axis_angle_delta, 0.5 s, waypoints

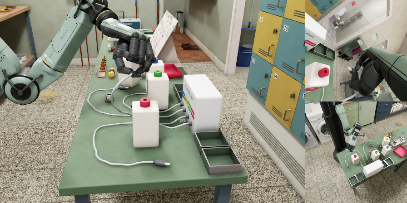R 549 -285 255, -16 -47 -87, 60 -75 29, 4, tips 24 38 129, 26 69 132, 8 55 76, -14 52 67. Camera 293 -928 516, 39 81 -45, 90 -44 0

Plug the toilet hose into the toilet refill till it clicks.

position: 1.6 0.6 -1.1; rotation: -0.31 0.49 0.81 22.2; gripper: 0.0; thumb: 0.1 1.9 -1.0; index: 0.2 -1.6 -1.0; middle: 0.0 0.0 -0.1; ring: 0.0 0.0 0.0
